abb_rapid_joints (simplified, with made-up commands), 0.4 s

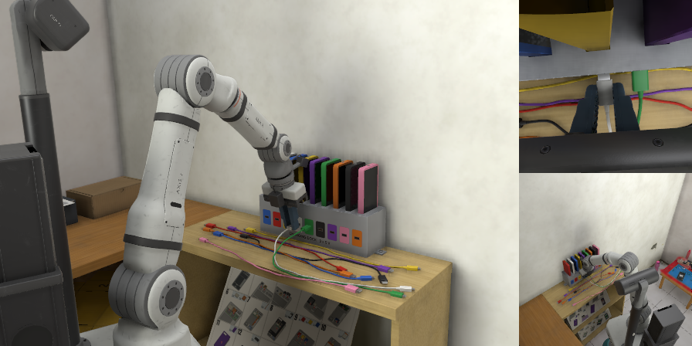R joints -29 16 111 -4 38 11, 524 247 56, 25 9 -96, 35 -94 1, 15. Torso joints 316. Camera -184 -921 532, 45 86 -24, 88 -47 -4
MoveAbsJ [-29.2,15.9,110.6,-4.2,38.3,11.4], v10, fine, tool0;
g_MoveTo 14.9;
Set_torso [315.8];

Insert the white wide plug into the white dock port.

MoveAbsJ [-28.9,17.4,108.4,-4.0,38.8,11.0], v30, fine, tool0;
g_MoveTo 0.0;
